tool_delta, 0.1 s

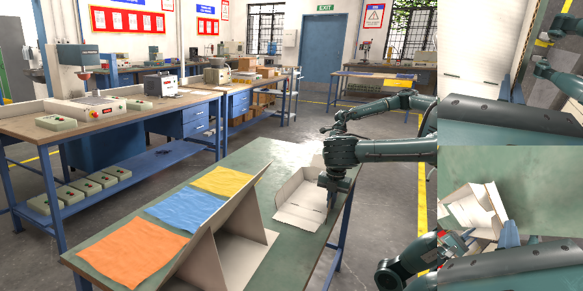R 537 522 1301, -27 87 -41, 56 48 67, 0. L 434 592 1001, 0 100 1, 84 1 -55, 2. Base. Camera 621, 0 33 94, 100 -1 0

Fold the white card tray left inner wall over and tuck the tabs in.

R496474501497500494514 L501500501499499500498 B500500500
